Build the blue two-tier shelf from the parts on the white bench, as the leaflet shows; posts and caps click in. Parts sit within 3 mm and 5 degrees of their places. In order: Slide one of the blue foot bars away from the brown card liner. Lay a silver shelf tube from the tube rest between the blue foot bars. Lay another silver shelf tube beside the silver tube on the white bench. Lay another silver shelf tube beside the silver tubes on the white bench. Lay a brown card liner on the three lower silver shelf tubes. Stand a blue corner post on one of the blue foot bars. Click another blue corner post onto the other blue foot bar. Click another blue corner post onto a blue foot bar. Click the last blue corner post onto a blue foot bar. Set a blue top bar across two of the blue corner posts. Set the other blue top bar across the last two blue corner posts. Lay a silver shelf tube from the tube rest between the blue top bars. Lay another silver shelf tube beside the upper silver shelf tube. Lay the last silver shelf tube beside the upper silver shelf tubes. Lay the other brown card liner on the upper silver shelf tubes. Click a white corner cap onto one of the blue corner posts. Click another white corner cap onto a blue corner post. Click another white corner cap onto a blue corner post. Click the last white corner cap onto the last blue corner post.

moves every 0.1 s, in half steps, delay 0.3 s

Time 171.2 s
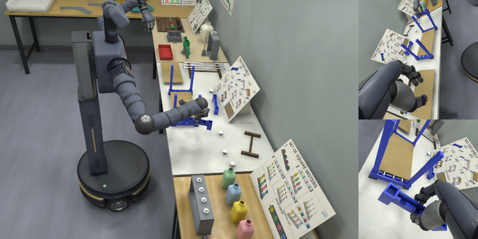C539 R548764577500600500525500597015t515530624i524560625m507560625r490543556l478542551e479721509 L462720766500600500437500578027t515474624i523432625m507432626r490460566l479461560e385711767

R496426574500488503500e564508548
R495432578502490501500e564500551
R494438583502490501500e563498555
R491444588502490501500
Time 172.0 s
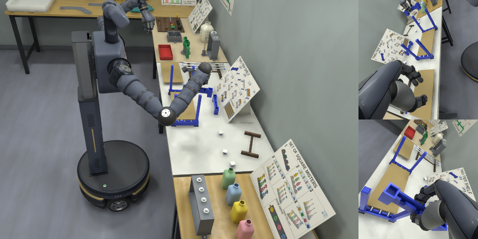C539 R546733609499600501509499600015t515530624i524560625m507560625r490543556l478542551e503723529 L462720766500600500437500578027t515474624i523432625m507432626r490460566l479461560e385711767

R485472599500494500500
R484476600501494498500
R481480600501494498500
R481486600501496498500
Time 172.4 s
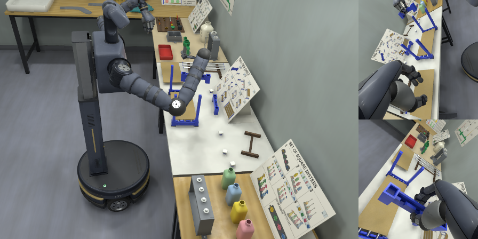C539 R544725628499600502503498600015t515530624i524560625m507560625r490543556l478542551e515721545 L462720766500600500437500578027t515474624i523432625m507432626r490460566l479461560e385711767

R481490600501496498500
R478496601
R475504601504498498500e511486576
R475510601
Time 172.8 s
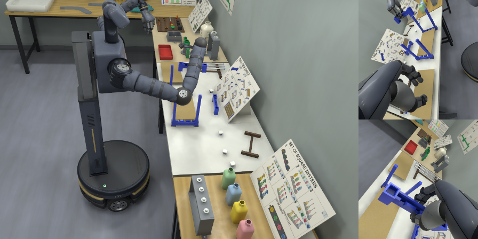C539 R540721650499600501499499600015t515530624i524560625m507560625r490543556l478542551e522718564 L462720766500600500437500578027t515474624i523432625m507432626r490460566l479461560e385711767

R475518598503498497500
R475526595
R477538586
R479546572
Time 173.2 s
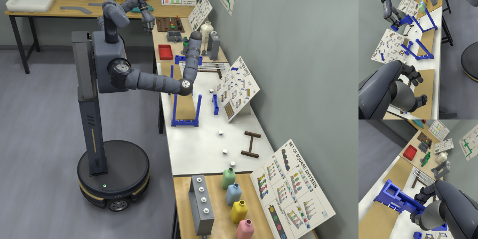C539 R534722675500600503497497600015t515530624i524560625m507560625r490543556l478542551e525715581 L462720766500600500437500578027t515474624i523432625m507432626r490460566l479461560e385711767

R486544546
R491536522501500498500
R498520506
hold
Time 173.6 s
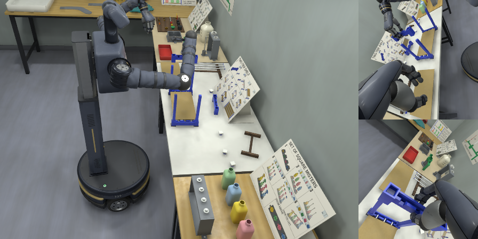C539 R529730693501600503496498600015t515530624i524560625m507560625r490543556l478542551e523717596 L462720766500600500437500578027t515474624i523432625m507432626r490460566l479461560e385711767

hold
hold
R500504500
R502512501497498500500
R500518500496498502500
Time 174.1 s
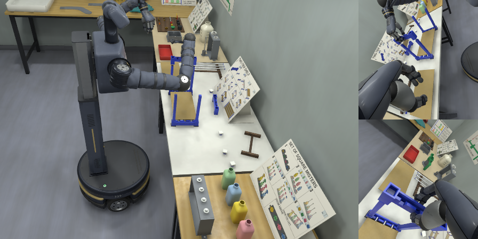C539 R528734695501600503496497600015t515530624i524560625m507560625r490543556l478542551e522719598 L462720766500600500437500578027t515474624i523432625m507432626r490460566l479461560e385711767

R500520500
R500524500
R500524500
R498524499
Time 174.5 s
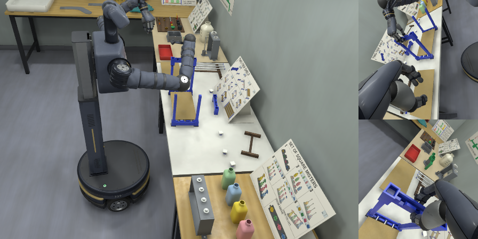C539 R528737695501600501495499600015t515530624i524560625m507560625r490543556l478542551e522720599 L462720766500600500437500578027t515474624i523432625m507432626r490460566l479461560e385711767

R498520499
R500510500
hold
hold
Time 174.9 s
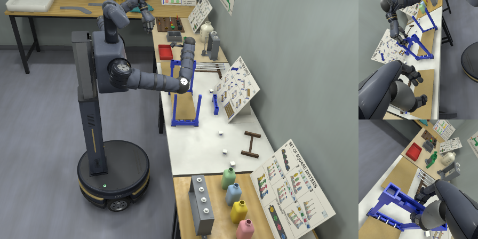C539 R528742695500600501495499600015t515530624i524560625m507560625r490543556l478542551e521723598 L462720766500600500437500578027t515474624i523432625m507432626r490460566l479461560e385711767

R501504498t501509498i499496499m499496499
Rt501500500i500499500m500499500
Rt500499500i500502500m500502500
Rt500498500i500503500m500503500
Rt500497500i500504500m500504500
R500500500t500494500i500508500m500508500r500499502l500499501
Rt500496500r500497503l501497503
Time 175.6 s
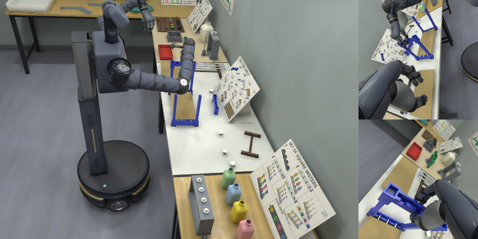C539 R528743695501600501495499600017t515528624i524560626m506560625r490543556l478542551e521724598 L462720766500600500437501578027t515474624i523432625m507432626r490460566l479461560e385711767

Rt500499500r500498506l500499504
Rr500499504l500499503
Rr500500503l500501504
R500490500r500500502l501499504
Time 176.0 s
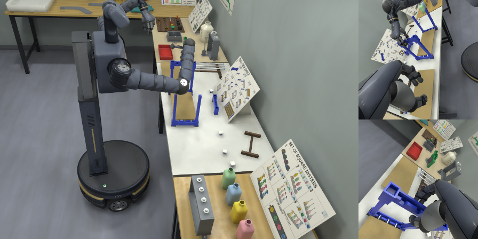C539 R528744695500600501495499600030t515523624i524568626m506568625r490541558l478540552e521724598 L462720766500600500437501578027t515474624i523432625m507432626r490460566l479461560e385711767

R500470500r500500502l501499504
R500458500r500500502
R498458499r500500502
R498470499r500500502
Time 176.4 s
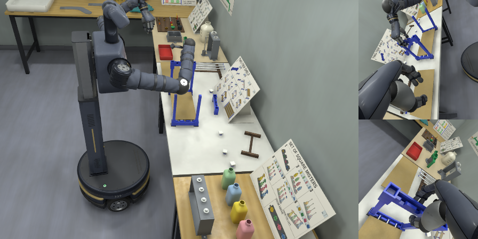C539 R528743695500600501495499600031t515524624i524570626m506570625r490540562l478540557e521724598 L462720766500600500437500578027t515474624i523432625m507432626r490460566l479461560e385711767

hold
hold
hold
R500500500e504486493
